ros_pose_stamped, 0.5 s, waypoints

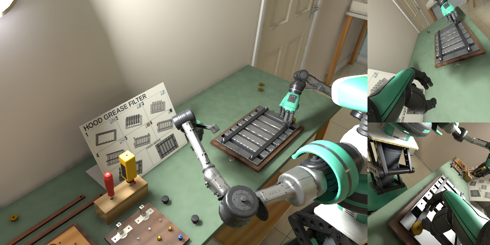R 459 -121 56, 0 1 -100, -46 89 1, 28, tips 16 28 123, 24 71 125, 6 71 125, -10 40 66, -21 39 60. L 470 404 153, 1 1 -100, -63 78 0, 30, tips 15 -24 124, 24 -69 125, 6 -69 125, -10 -40 66, -21 -39 60. Base. Camera -283 938 991, 66 -42 -62, -53 -85 1
right_pose: {position: {x: 0.4589, y: -0.1212, z: 0.0562}, orientation: {x: 0.239, y: -0.971, z: -0.004, w: 0.001}}
right_gripper: {position: 0.0276}
right_thumb: {thumb_x: 0.0156, thumb_y: 0.0283, thumb_z: 0.1233}
right_index: {index_x: 0.0236, index_y: 0.0706, index_z: 0.1250}
right_middle: {middle_x: 0.0060, middle_y: 0.0712, middle_z: 0.1253}
right_ring: {ring_x: -0.0099, ring_y: 0.0400, ring_z: 0.0661}
right_little: {little_x: -0.0211, little_y: 0.0389, little_z: 0.0596}
left_pose: {position: {x: 0.4700, y: 0.4043, z: 0.1529}, orientation: {x: -0.334, y: 0.943, z: 0.002, w: 0.005}}
left_gripper: {position: 0.0296}
left_thumb: {thumb_x: 0.0151, thumb_y: -0.0243, thumb_z: 0.1241}
left_index: {index_x: 0.0237, index_y: -0.0690, index_z: 0.1255}
left_middle: {middle_x: 0.0064, middle_y: -0.0689, middle_z: 0.1249}
left_ring: {ring_x: -0.0099, ring_y: -0.0402, ring_z: 0.0661}
left_little: {little_x: -0.0213, little_y: -0.0393, little_z: 0.0595}
base: {forward: 0.0000, left: 0.0000, turn_left: 0.000}

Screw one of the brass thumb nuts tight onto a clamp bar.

right_pose: {position: {x: 0.4628, y: -0.1519, z: 0.0551}, orientation: {x: 0.239, y: -0.971, z: -0.005, w: 0.001}}
right_gripper: {position: 0.0347}
right_thumb: {thumb_x: 0.0146, thumb_y: 0.0211, thumb_z: 0.1248}
right_index: {index_x: 0.0235, index_y: 0.0711, index_z: 0.1249}
right_middle: {middle_x: 0.0060, middle_y: 0.0704, middle_z: 0.1252}
right_ring: {ring_x: -0.0099, ring_y: 0.0400, ring_z: 0.0658}
right_little: {little_x: -0.0209, little_y: 0.0393, little_z: 0.0592}
left_pose: {position: {x: 0.4701, y: 0.4037, z: 0.1531}, orientation: {x: -0.334, y: 0.943, z: 0.002, w: 0.005}}
left_gripper: {position: 0.0300}
left_thumb: {thumb_x: 0.0150, thumb_y: -0.0240, thumb_z: 0.1241}
left_index: {index_x: 0.0237, index_y: -0.0681, index_z: 0.1255}
left_middle: {middle_x: 0.0063, middle_y: -0.0689, middle_z: 0.1249}
left_ring: {ring_x: -0.0099, ring_y: -0.0402, ring_z: 0.0663}
left_little: {little_x: -0.0211, little_y: -0.0389, little_z: 0.0593}
base: {forward: 0.0001, left: -0.0001, turn_left: 0.000}
